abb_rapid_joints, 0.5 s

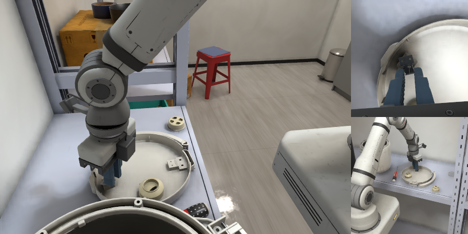R joints -87 41 96 -4 38 30, 103 590 34, 5 8 -100, 87 -50 0, 13. Torso joints 554. Camera -240 512 408, 82 -12 -57, -14 -99 1
MoveAbsJ [-86.8,41.2,95.7,-4.2,38.2,29.7], vmax, fine, tool0;
g_MoveTo 13.4;
Set_torso [554.3];

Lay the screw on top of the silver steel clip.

MoveAbsJ [-87.0,30.9,103.6,-4.9,34.3,30.5], vmax, fine, tool0;
g_MoveTo 71.8;
